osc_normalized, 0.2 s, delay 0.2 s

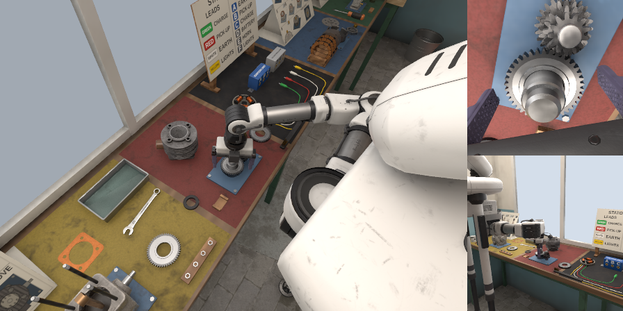R 550 -105 53, 1 1 -100, -75 -67 -1, 110. Base. Camera 234 284 808, 37 -45 -81, -73 -68 5

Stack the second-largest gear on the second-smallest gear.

[0.036, -0.077, 0.160, 0.000, 0.000, -0.118, -1.00, 0.000, 0.000, 0.000]
